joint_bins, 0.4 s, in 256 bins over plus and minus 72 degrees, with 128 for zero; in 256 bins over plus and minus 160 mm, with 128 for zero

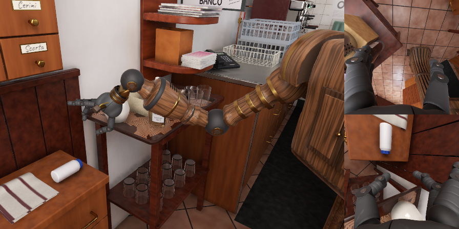R joints 33 26 89 13 -84 26, 717 -467 178, 60 -23 -76, 65 -41 64, 51, tips 0 -35 145, 23 103 129, 0 34 147, -23 100 131. L joints -13 140 122 -51 54 -65, 435 370 294, 0 0 -100, 0 -100 0, 126, tips 0 76 145, 23 -74 147, 0 -74 147, -23 -74 147. Torso joints 719. Camera 629 377 603, -21 -88 -42, -98 21 6

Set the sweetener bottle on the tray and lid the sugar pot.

148 124 83 143 129 131 104 128 128 128 128 128 128 128 128 128 128 128 128 128 128 128 128 128 128 255 128 128 128 128 128 128 128 128 128 128 128 128 128
